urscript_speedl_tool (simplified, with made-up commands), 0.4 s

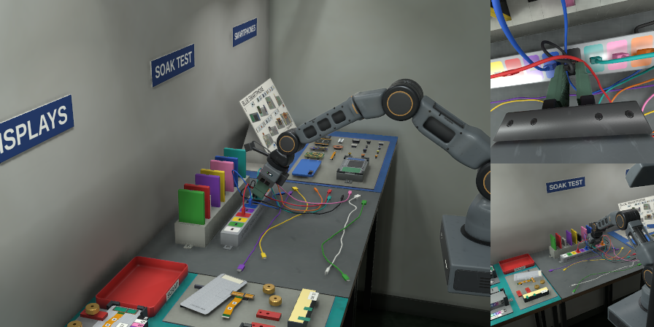R 44 724 1778, -48 87 14, 30 1 95, 13. Base. Camera 802, 0 34 94, 100 0 0

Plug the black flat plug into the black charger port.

speedl(in_tool([0.002, -0.013, 0.001, 0.00, 0.00, 0.00]), a=5)
rq_move(254)
set_base([0.000, 0.000, 0.000])
